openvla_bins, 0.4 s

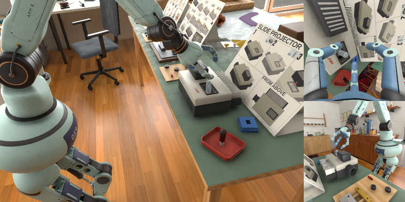R 213 -125 842, 72 41 55, 63 -6 -78, 68, tips 0 -43 147, 36 21 147, -36 21 147. Base. Camera 597, -7 -80 -59

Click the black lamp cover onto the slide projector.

124 110 139 92 106 155 140 128 128 128 128 128 128 128 128 128 128 128 128
